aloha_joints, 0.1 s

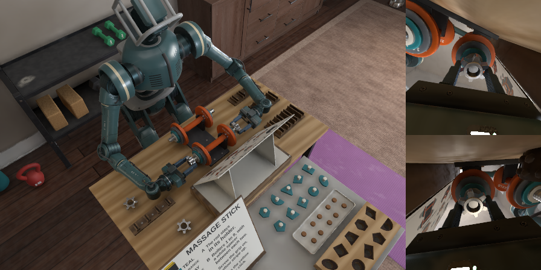R joints 16 31 -15 81 -57 82 -100, 441 -151 80, 0 100 0, -98 0 -18, 52. L joints 22 40 -30 79 136 -76 94, 445 146 80, -1 -100 0, 98 -1 -18, 52. Torso joints 352. Base. Camera 1030 -568 1216, -46 39 -79, 67 74 -3
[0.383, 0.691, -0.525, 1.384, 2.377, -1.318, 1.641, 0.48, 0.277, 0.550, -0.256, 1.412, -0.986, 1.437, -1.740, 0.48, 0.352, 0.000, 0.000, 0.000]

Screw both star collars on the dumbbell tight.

[0.356, 0.643, -0.441, 1.380, 2.302, -1.358, 1.152, 0.39, 0.296, 0.607, -0.338, 1.420, -0.917, 1.378, -1.241, 0.39, 0.353, 0.000, 0.000, 0.000]
